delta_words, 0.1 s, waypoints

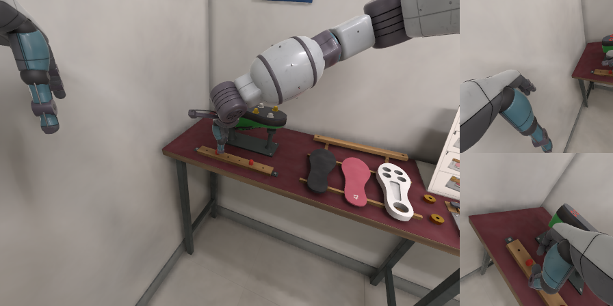R -14 456 681, 1 100 0, -1 0 100, 13, tips 24 34 133, 26 82 135, 9 54 93. L -293 161 352, 0 100 0, 51 0 -86, 119, tips 21 13 152, 30 -130 154, 6 -130 154. Base. Camera 497, 2 58 82, 100 -4 0

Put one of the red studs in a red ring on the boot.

R left 4 down 8 open 1t500500500i501500500m500500499 L right 0 B500500500
